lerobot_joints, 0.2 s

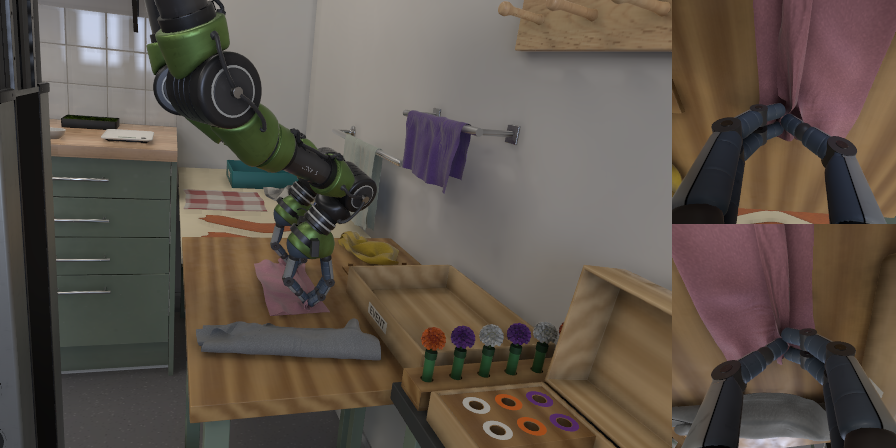R joints -31 18 49 19 -101 29, 410 18 22, 4 1 -100, 100 0 4, 0, tips 0 -5 142, 12 6 145, -12 6 145. L joints 0 6 67 0 -110 0, 410 218 22, 4 -1 -100, -100 0 -4, 0, tips 0 5 143, 12 -7 145, -12 -7 145. Torso joints 794. Camera 199 -919 455, 25 93 -28, 97 -23 10
{"right_j1.pos": -31.2, "right_j2.pos": 18.4, "right_j3.pos": 49.5, "right_j4.pos": 19.2, "right_j5.pos": -100.7, "right_j6.pos": 29.2, "right_grip.pos": 0, "right_thumb_x.pos": 0.0, "right_thumb_y.pos": -4.8, "right_thumb_z.pos": 142.2, "right_index_x.pos": 11.5, "right_index_y.pos": 6.0, "right_index_z.pos": 144.6, "right_middle_x.pos": -11.5, "right_middle_y.pos": 5.7, "right_middle_z.pos": 144.5, "left_j1.pos": -0.3, "left_j2.pos": 5.8, "left_j3.pos": 66.9, "left_j4.pos": 0.3, "left_j5.pos": -110.5, "left_j6.pos": 0.0, "left_grip.pos": 0, "left_thumb_x.pos": 0.0, "left_thumb_y.pos": 5.4, "left_thumb_z.pos": 142.7, "left_index_x.pos": 11.5, "left_index_y.pos": -7.4, "left_index_z.pos": 145.4, "left_middle_x.pos": -11.5, "left_middle_y.pos": -7.0, "left_middle_z.pos": 145.2, "t1.pos": 794.1}

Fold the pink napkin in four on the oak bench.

{"right_j1.pos": -31.4, "right_j2.pos": 17.8, "right_j3.pos": 51.2, "right_j4.pos": 19.1, "right_j5.pos": -101.5, "right_j6.pos": 29.7, "right_grip.pos": 0, "right_thumb_x.pos": 0.0, "right_thumb_y.pos": 4.6, "right_thumb_z.pos": 137.5, "right_index_x.pos": 11.5, "right_index_y.pos": -2.8, "right_index_z.pos": 140.7, "right_middle_x.pos": -11.5, "right_middle_y.pos": -1.5, "right_middle_z.pos": 141.4, "left_j1.pos": -0.4, "left_j2.pos": 5.3, "left_j3.pos": 68.1, "left_j4.pos": 0.3, "left_j5.pos": -111.0, "left_j6.pos": 0.0, "left_grip.pos": 0, "left_thumb_x.pos": 0.0, "left_thumb_y.pos": -4.7, "left_thumb_z.pos": 137.5, "left_index_x.pos": 11.5, "left_index_y.pos": 2.3, "left_index_z.pos": 141.2, "left_middle_x.pos": -11.5, "left_middle_y.pos": 2.8, "left_middle_z.pos": 141.0, "t1.pos": 794.1}
